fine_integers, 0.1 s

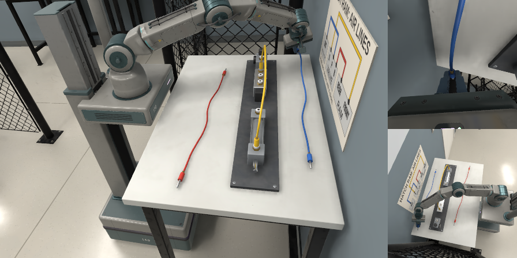R 728 388 921, 12 58 -81, -94 -19 -27, 13. Base. Camera 586 -909 1542, -23 73 -64, 97 21 -11
72771,38758,92144,-20355,15323,3597,1316,0,0,0

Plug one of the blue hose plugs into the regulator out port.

72570,38659,94356,-21307,14311,1832,0,-6,0,5
